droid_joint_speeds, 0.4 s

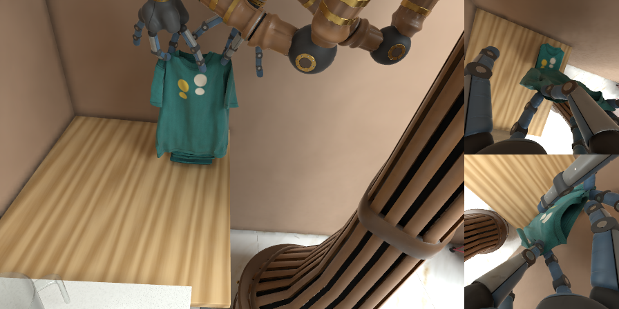R joints -34 5 -6 115 -2 -100 87, 519 106 470, 29 19 -94, 67 -74 6, 0, tips 0 -6 182, 116 0 177, 0 13 183, -123 0 175. L joints -44 20 62 106 -1 -111 88, 644 223 464, 17 -25 -95, 24 -93 29, 0, tips 0 11 175, 115 0 177, -1 -8 173, -116 0 177. Torso joints 833. Camera -48 805 827, 44 -64 -63, -76 -64 12

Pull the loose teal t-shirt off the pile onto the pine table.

[-0.05, 0.02, -0.03, 0.05, 0.05, -0.07, 0.12, 1.00, 0.000, 0.000, 0.000, 0.000, 0.000, 0.000, 0.000, 0.000, 0.000, 0.000, 0.000, 0.000, -0.01, -0.09, 0.12, 0.17, 0.20, -0.08, -0.04, 1.00, 0.000, 0.000, 0.000, 0.000, 0.000, 0.000, 0.000, 0.000, 0.000, 0.000, 0.000, 0.000, 0.000]
